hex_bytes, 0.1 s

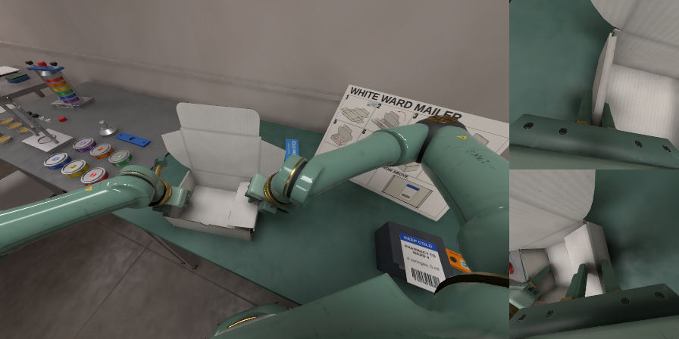R 8 414 253, -33 88 34, 89 41 -19, 26. L -232 475 298, 8 90 42, 98 0 -19, 9. Base. Head -16 48. Camera 502, 0 74 67, 100 0 0

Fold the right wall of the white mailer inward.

800800800800800800C34800800800800800800F17800800800800800
